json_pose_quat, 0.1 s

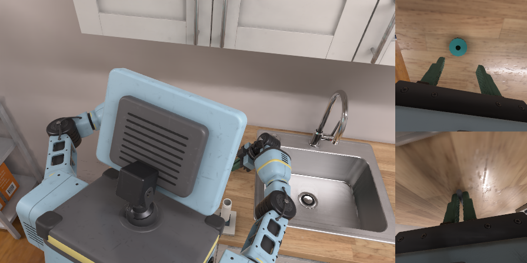R 616 -46 16, -17 55 -82, -95 -31 -1, 9. L 533 315 70, 1 0 -100, 14 -99 0, 64. Base. Camera -195 -261 1040, 64 31 -70, 45 -89 2
{"right": {"position": [0.616, -0.046, 0.016], "rotation": [0.181, -0.771, 0.561, 0.243], "gripper": 0.009}, "left": {"position": [0.533, 0.315, 0.070], "rotation": [0.001, -0.997, -0.071, -0.004], "gripper": 0.064}, "base": [0.000, 0.000, 0.000]}

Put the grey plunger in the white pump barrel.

{"right": {"position": [0.617, -0.045, 0.013], "rotation": [0.183, -0.770, 0.561, 0.242], "gripper": 0.000}, "left": {"position": [0.539, 0.330, 0.063], "rotation": [0.001, -0.997, -0.080, -0.004]}}
